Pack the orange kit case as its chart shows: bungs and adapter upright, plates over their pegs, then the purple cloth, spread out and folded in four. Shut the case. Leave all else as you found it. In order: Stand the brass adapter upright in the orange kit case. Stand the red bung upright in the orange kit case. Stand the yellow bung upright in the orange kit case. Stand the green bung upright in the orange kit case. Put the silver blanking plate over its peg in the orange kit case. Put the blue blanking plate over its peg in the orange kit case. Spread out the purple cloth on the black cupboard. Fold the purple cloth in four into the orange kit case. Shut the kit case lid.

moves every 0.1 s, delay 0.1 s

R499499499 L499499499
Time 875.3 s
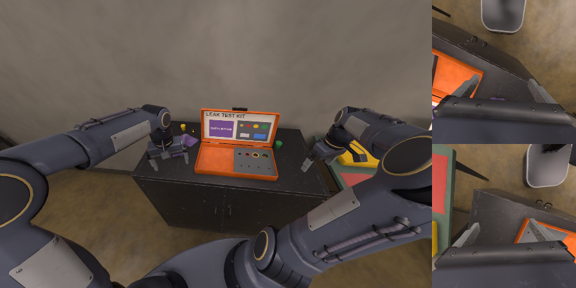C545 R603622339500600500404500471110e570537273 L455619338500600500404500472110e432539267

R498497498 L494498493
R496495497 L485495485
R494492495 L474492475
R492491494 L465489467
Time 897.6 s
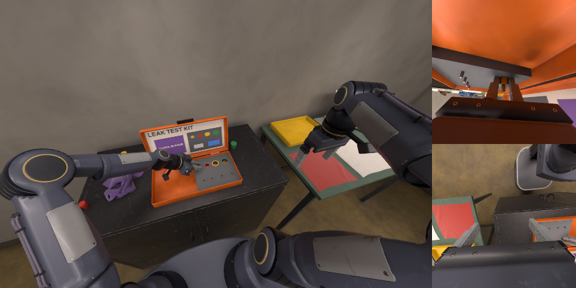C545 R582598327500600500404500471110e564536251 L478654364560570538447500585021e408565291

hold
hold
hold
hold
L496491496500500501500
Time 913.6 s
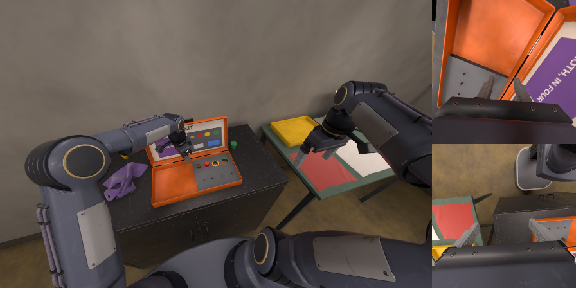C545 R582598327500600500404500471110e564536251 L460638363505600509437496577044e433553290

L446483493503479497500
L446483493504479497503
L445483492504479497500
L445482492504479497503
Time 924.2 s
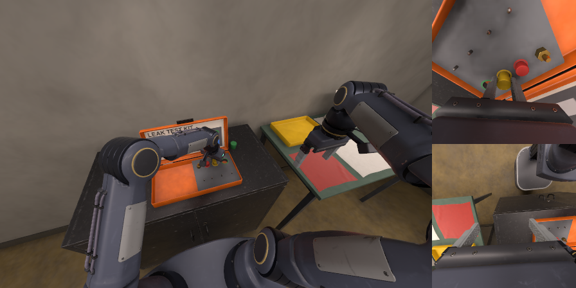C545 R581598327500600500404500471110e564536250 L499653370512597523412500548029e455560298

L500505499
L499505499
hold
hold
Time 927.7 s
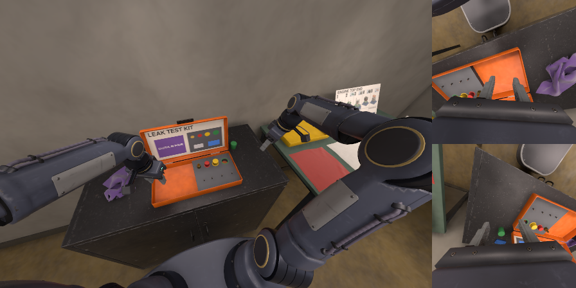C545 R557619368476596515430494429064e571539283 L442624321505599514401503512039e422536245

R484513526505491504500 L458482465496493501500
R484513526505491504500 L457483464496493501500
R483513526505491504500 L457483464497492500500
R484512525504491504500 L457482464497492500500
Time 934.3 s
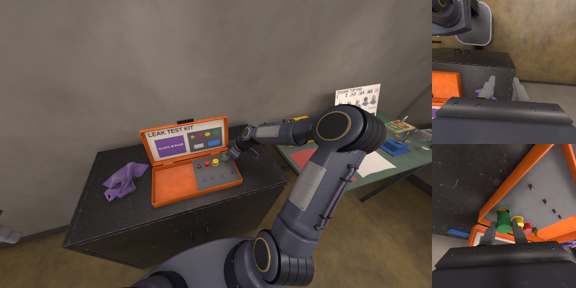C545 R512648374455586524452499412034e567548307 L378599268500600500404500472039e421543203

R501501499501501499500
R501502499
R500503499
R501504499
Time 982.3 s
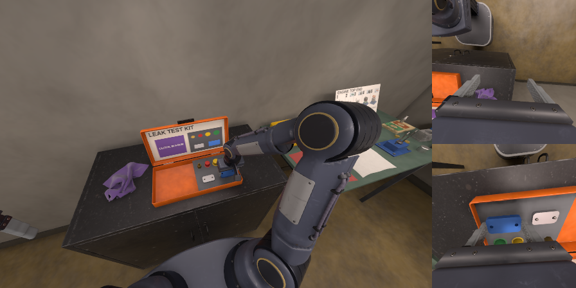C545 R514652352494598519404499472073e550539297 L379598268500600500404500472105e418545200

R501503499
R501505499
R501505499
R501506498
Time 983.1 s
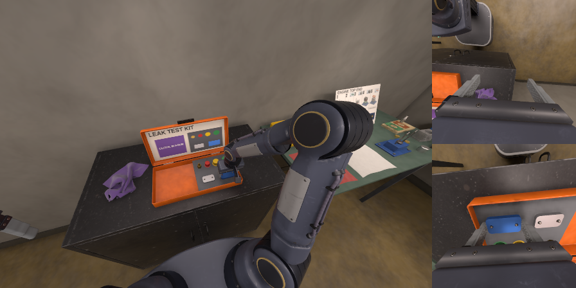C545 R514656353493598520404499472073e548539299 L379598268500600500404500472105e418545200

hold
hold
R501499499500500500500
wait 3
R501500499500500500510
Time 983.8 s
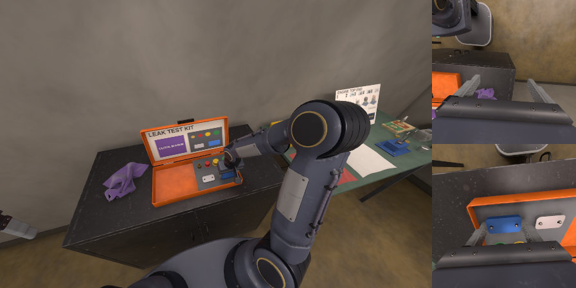C545 R514656353494598520404500472073e548540299 L379598268500600500404500472105e418545200

R501500499500500500507
hold
hold
hold
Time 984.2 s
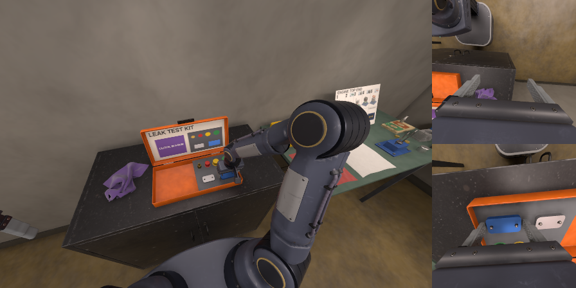C545 R514656353494598520404500472080e548540299 L379598268500600500404500472105e418545201

hold
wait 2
R501490498499500501500
R503481496
R509474494499500500500
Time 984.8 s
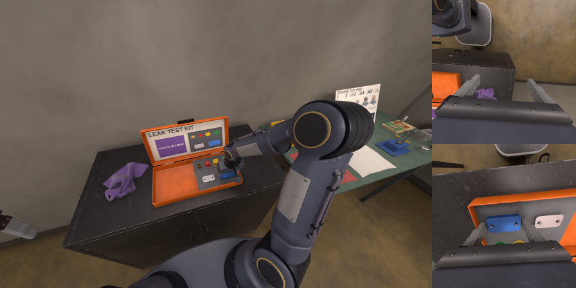C545 R515653352493598519404499472080e549539298 L379598268500600500404500472105e418545200

R517473491
R527471489498500499500
R536470486496501499500
R541468485496501499500
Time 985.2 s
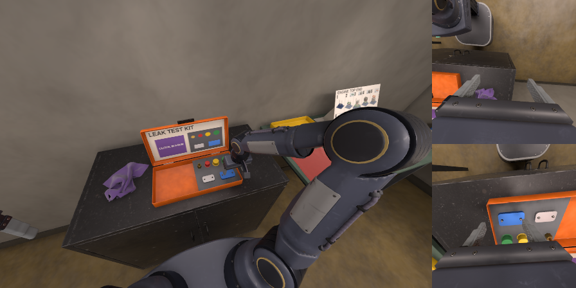C545 R523642349494598517404499472080e558537288 L379598268500600500404500472105e418545201

R542468484496500499500
R542469484496500499500
R542469485496500499500
R541469485496500498500
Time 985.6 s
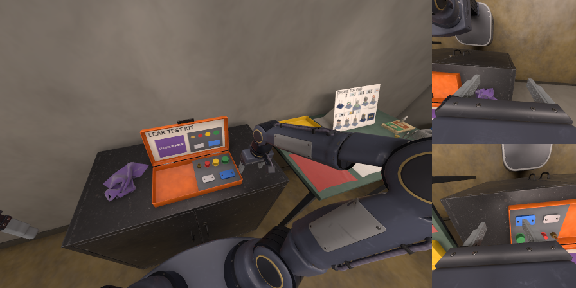C545 R540629342495599512404499472080e570537273 L379598268500600500404500472105e418545201

R542468484496500498500
R542469484496500498500
R543468484496500499500
R542469485496500499500
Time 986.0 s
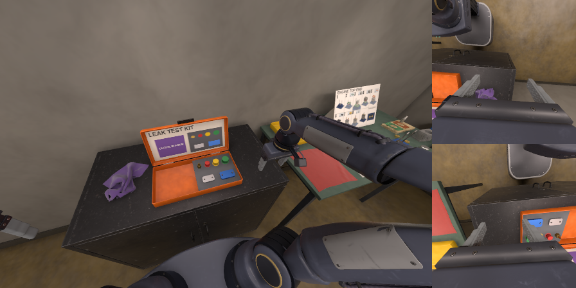C545 R556616336497600507404499472080e577540260 L379598268500600500404500472105e418545201

R542468485496500498500
R540470486496500498500
R537472487496500498500
R529478490
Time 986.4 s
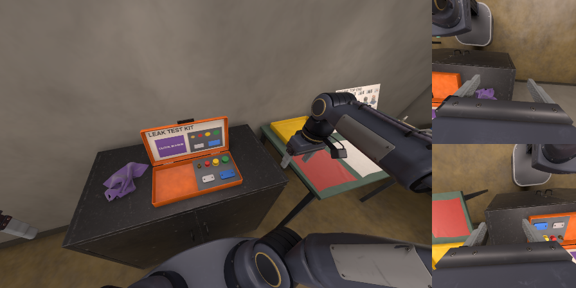C545 R571605331498600503404499472080e580542252 L379598268500600500404500472105e418545201

R520484493497501499500
R511492496
R504498498499500499500
hold
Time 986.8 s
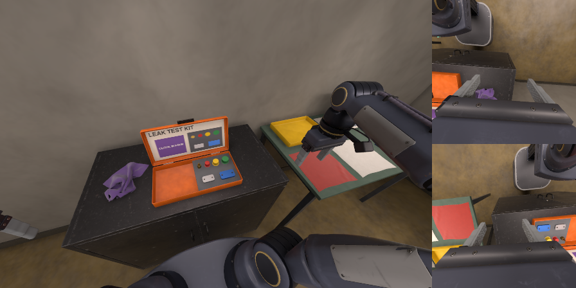C545 R580598328499600499404499473080e580542250 L379598268500600500404500472105e418545201

hold
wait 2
R500500501
hold
hold
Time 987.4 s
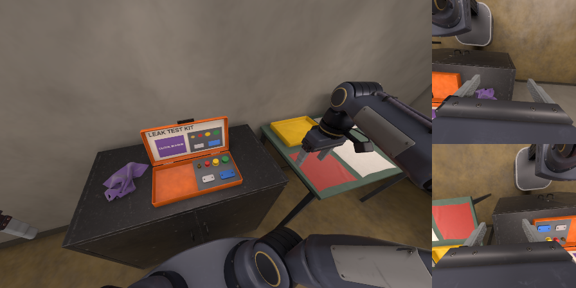C545 R580598328500600499404500472080e580542250 L379598268500600500404500472105e418545201

hold
B500503500
B500512500
R498499500 B500525499
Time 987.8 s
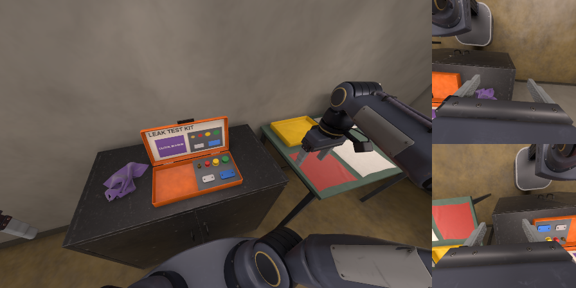C545 R580598328500600499404499472080e580542250 L379598268500600500404500472105e417545201

B500539499
B500551499
B500559499
B500564499
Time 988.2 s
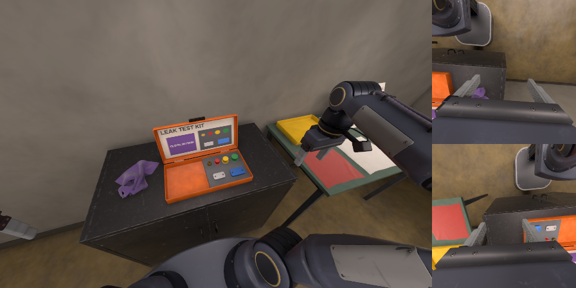C545 R579598328500600499404499472080e582542251 L378598268500600500404500472105e420545201

B499565499
B499564499
R501500499 B500559499
B500552499
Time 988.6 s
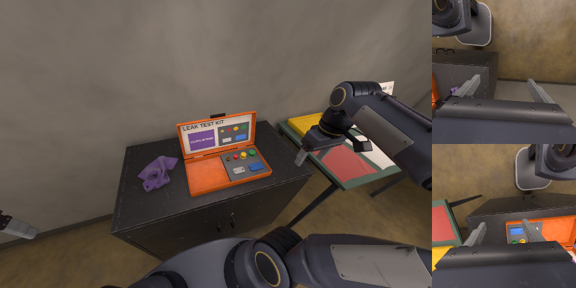C545 R580598328500600499404500472080e583542252 L379598268500600500404500472105e421545202

B500543499
B500530499
B500516500
hold
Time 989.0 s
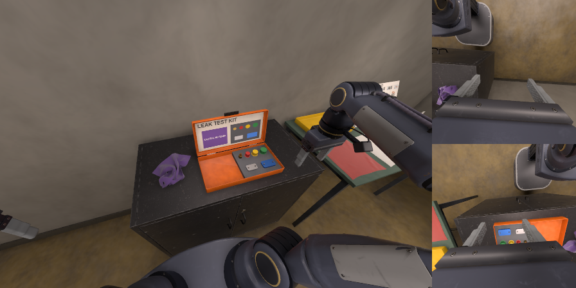C545 R581598328500600499404500472080e582542251 L379598268500600500404500472105e420545201

hold
hold
hold
hold
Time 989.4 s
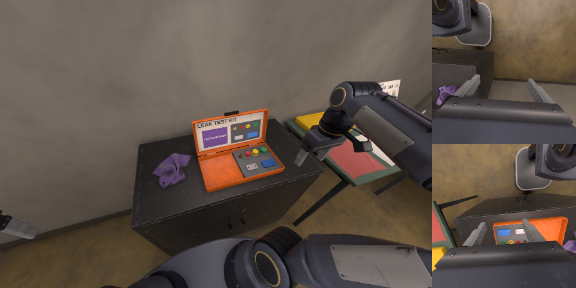C545 R580598328500600499404500472080e580542250 L379598268500600500404500472105e417545201

hold
hold
R489504502500505500495 L503503506500501500494
R477508504501512499486 L506507513500502500485
R463513507501518499500 L509511521500504500500
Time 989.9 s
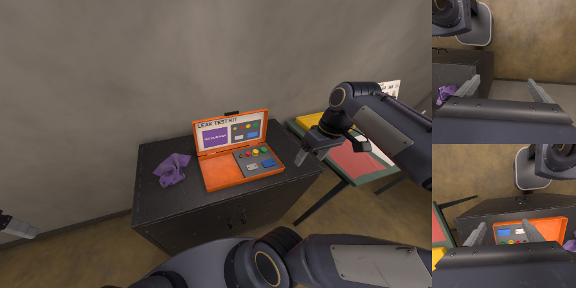C545 R579599328500600499403500475080e580542251 L379598269500600500404500473105e417545201

R455516509501523499481 L511514526500505500477
R450518510501525499500 L513516530500506500500
R449519510502526499491 L515517532500506500490
R450518509502526499500 L515517532501506500500
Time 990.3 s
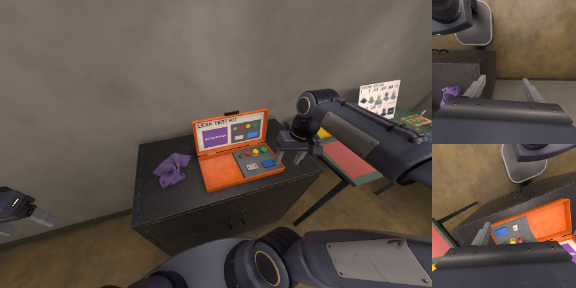C545 R561605332502600500400502505057e578540256 L383604279500600499402500479080e417542209

R450518509502526499491 L515518532501506500489
R449518509502526499500 L515518533500506500500
R448519509502526499494 L514518533500506500490
R449518509502526499500 L514517533501506500500
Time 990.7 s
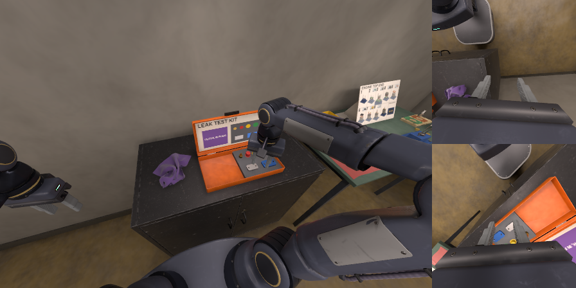C545 R540613336505600502409504541039e573538267 L390612293500600499401500488059e417538222

R449518509502525500500 L514517532501506500490
R450518509502526500500 L515517532501506500500
R449518509502526499500 L515517532500506500496
R449518509502526499500 L515517532500506500500
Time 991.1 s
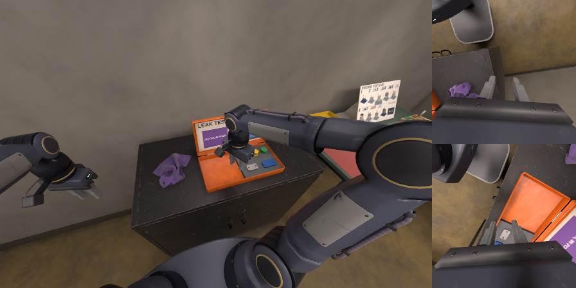C545 R519621339507600502430504571033e564537283 L395619307500600499400500497038e420536237

R449518509502526499500 L515517532501506500500
R449518508502526499500 L515518532501506500500
R449518508503526499500 L515517533501506500500
R450518509503526499500 L515517532501506500500
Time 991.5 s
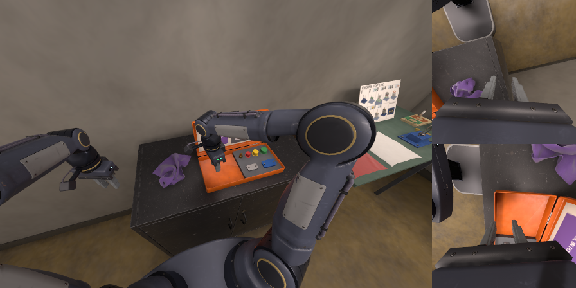C545 R497628343510599501461503592033e547539297 L401627320500600499400500505034e422537252

R451517511502526499500 L515517532501506500500
R453517515502523500500 L516518532500507500500e509511537
R458516522502518500500 L515517532500507500500e510513536
R462515530501511500500 L516517533501506500500
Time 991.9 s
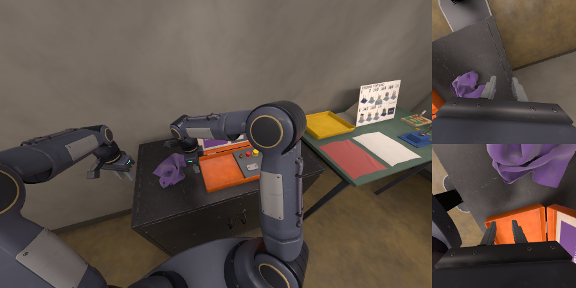C545 R477636348512599500495501600033e528545307 L407634334500600500401500514034e425541266

R467513537 L515517533501506500500
R471512543 L515518533500506500500
R476512547 L516518533500506500500
R487513548 L515517530501506500500
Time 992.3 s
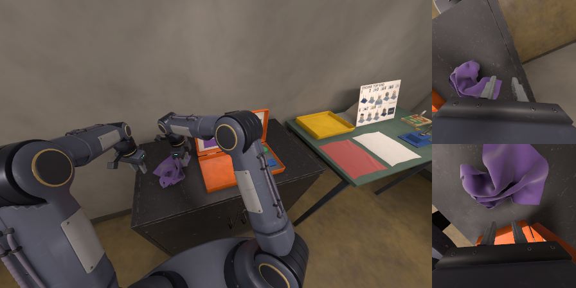C545 R462642363513599499505501600033e512557316 L414642348500600499403500523034e429547280

R497514548 L513517526501506500500
R504516543 L509518519
R505518532 L506517511500502500500
R505519519 L504515505
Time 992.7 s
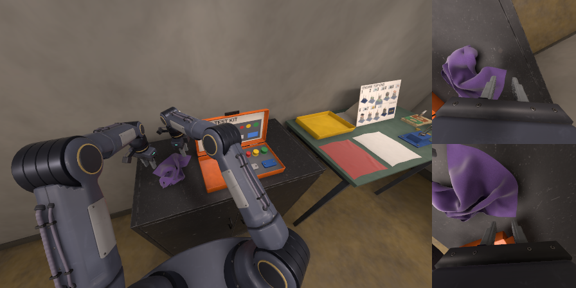C545 R459647380513599499505501600033e504574326 L418649358500600500405500530034e430554290

R503517508 L502512501
R501510501 L500507499
hold
hold
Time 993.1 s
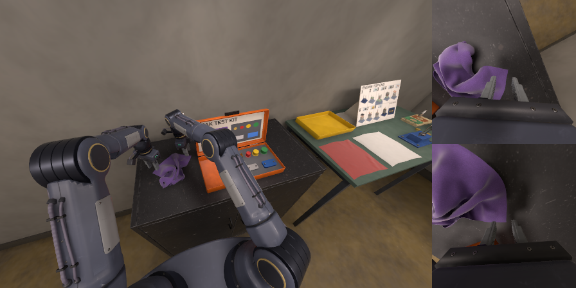C545 R460655387513599499505500600033e503581329 L419655360500600499405500531034e431557293

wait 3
R501499498 L501499499
hold
hold
R501499499
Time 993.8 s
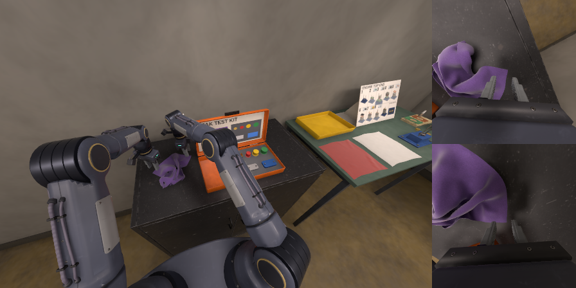C545 R460655387513599499505500600033e503580329 L419655361500600500405500531034e431557293

hold
R501500499 L501500499
R501506499 L501506499
R500512498 L501512498
R500515498 L501515498501500500500
R500513499 L501513499
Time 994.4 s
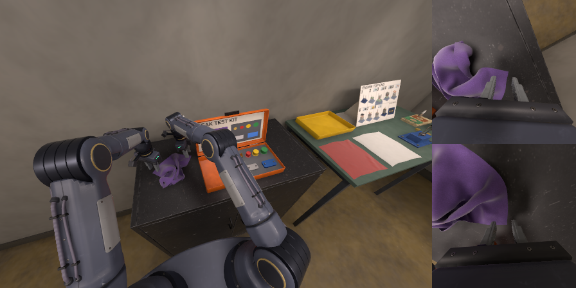C545 R460658387513599499505500600033e503581329 L419658360500600500405500531034e430558294

R501510499 L501510499
R501508499 L501508499
R501504499 L501504499
R501503499500500501496 L501503499500500500496
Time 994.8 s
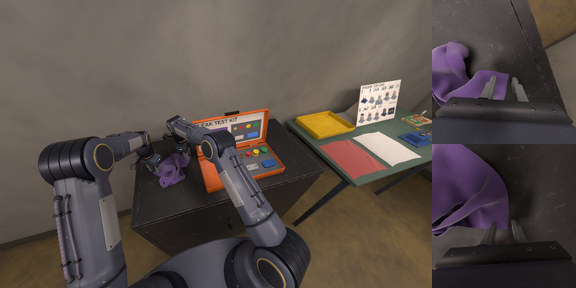C545 R459662387512599499505500600033e502583330 L419662361500600501405500531034e430559296

hold
R501503499500500500496 L501503498500500500496
R501503499501500499496
L500503499500500501496
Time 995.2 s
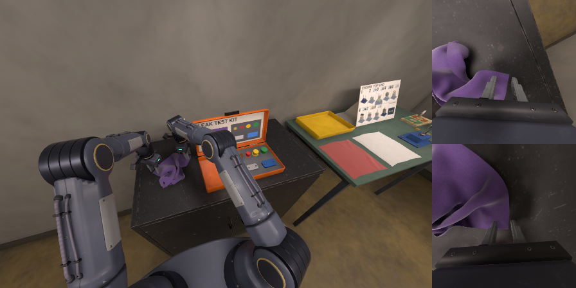C545 R459662387511599499505501600026e502583331 L420662361501600501405500531030e430560296

R501503500500500500496 L499503499500500501496
L499503499500500501496
R501503500500500500496 L500503499500500500496
R501503499501500499500 L500503499500500501496
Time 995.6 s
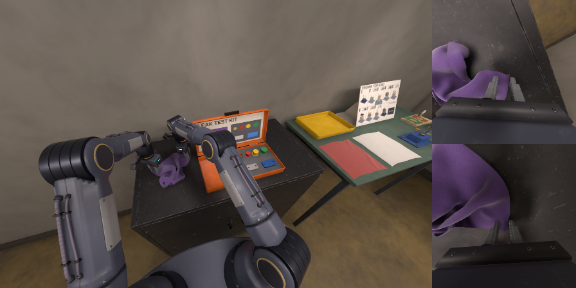C545 R459662387511599499505501600018e502583331 L419662361500600501405500531023e430560296

R501503499501500499496 L499503499500500501496
L499503498500500501496
R501503500500500500496 L499503498500500500496
L500503498500500500496
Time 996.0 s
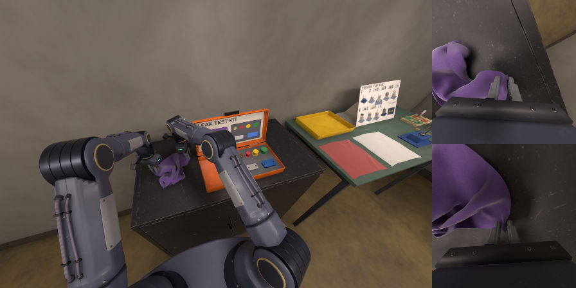C545 R459662387512599499505500600011e502583331 L420662361500600501405500531015e430560296

R501503499500500500497 L500503499500500501496
L500503499500500501496
R501503499501500499497 L499503499500500500497
L499503499500500500497
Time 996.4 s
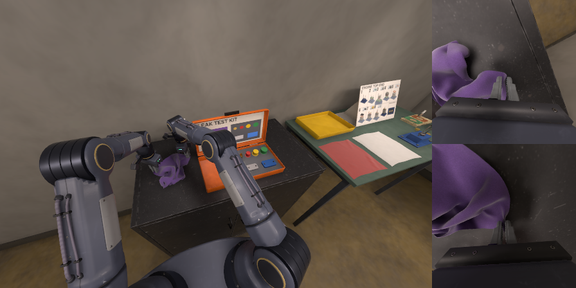C545 R459662387511599499505500600003e502583331 L420662361500600501405500531007e430560296

hold
L500503498500500501497
hold
R501503499500500500505
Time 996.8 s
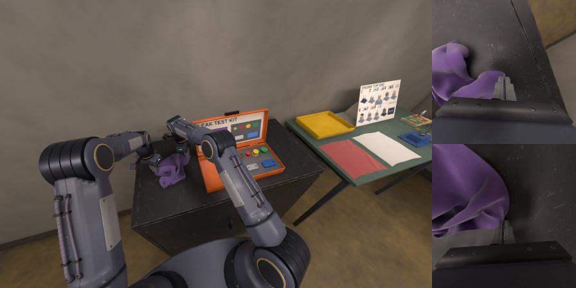C545 R459662387512599500505500600002e502582330 L419662361500600501405500531002e430560296

hold
hold
L500503498500500500505
hold
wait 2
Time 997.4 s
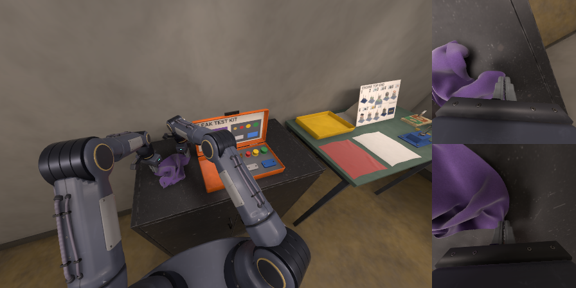C545 R459662387512599500505500600002e502582330 L419662361500600501405500531003e430560296

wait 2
R498492493 L497493494
R496480486500500500500 L494482489500500500500
R493470481 L491473484501500500500
R494467478 L491470481
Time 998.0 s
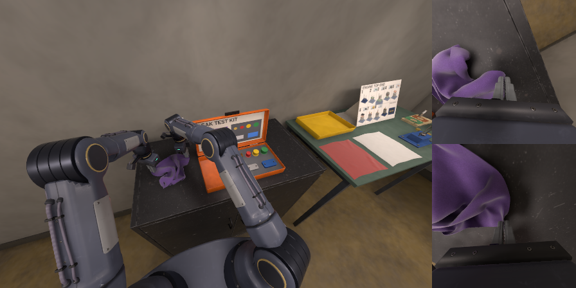C545 R458657383512599500505500600002e503579328 L418658358500600501405500531003e430557293

R496466476500498501500 L492468480500504500500
R499463474500496502500 L495466479500510500500
R503459471499494502500 L498461476500516500500
R505456469499493502500e521468483 L500457473499519500500
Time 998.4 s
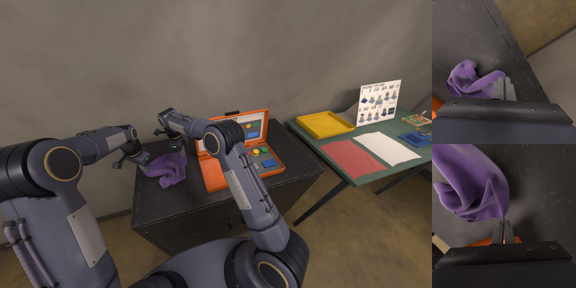C545 R457643374510600501501499600002e506567322 L415645350500600502408500540003e427549282

R506454467499492503500 L501455472499521500500
R507455468499492503500 L502456471499522500500
R507457467499492502500 L501457471500522501500
R507456466500491502500 L501456470500523501500
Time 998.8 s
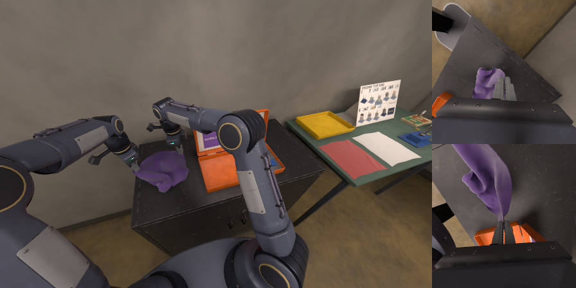C545 R459625361506600500490500600002e515554314 L415627339501600501424500565003e424541267

R507459463500492503500 L501459468499522500500
R508463461499492503500 L501462466499521500500
R509469457499494502500 L501467463499518500500
R510474454499496501500 L501471460500515500500
